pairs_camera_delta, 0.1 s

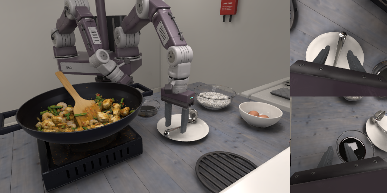R -23 14 920, 65 66 38, 45 7 -89, 36. L 114 110 729, 1 93 37, -73 -25 64, 57. Camera 1282, -3 -92 -38

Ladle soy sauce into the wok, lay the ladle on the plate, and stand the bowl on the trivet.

R: position x=+0 y=+0 z=+0 | L: position x=+0 y=+0 z=-1
